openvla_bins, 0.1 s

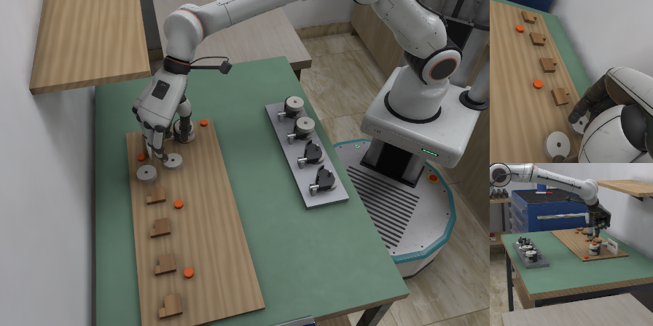R -180 -44 1013, 2 64 77, -55 65 -53, 35, tips 21 28 176, 21 106 178, 9 62 105, -14 57 94, -30 55 84. Base. Camera 827, -1 -64 -77

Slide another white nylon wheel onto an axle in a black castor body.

127 132 134 129 126 127 66 128 128 128 128 128 128 128 128 128 128 128 128 128 128 128 128 128 128
